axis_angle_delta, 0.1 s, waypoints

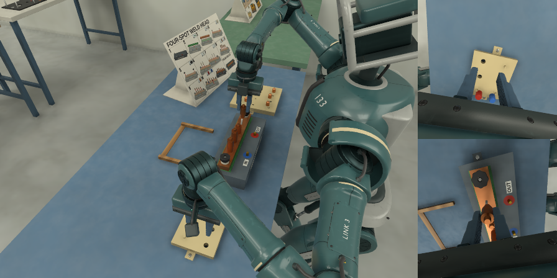R 352 -75 148, -1 0 -100, -100 0 1, 21. L 329 402 121, 0 1 -100, 100 1 0, 35. Base. Camera 184 723 736, 26 -69 -68, -94 -35 -1

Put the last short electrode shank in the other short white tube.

right position: 0.1 -0.1 -1.1; rotation: -0.79 -0.23 -0.57 0.4; gripper: 0.0
left position: 0.0 0.0 0.0; rotation: -0.87 -0.26 -0.42 0.3
base: 0.0 0.0 0.0
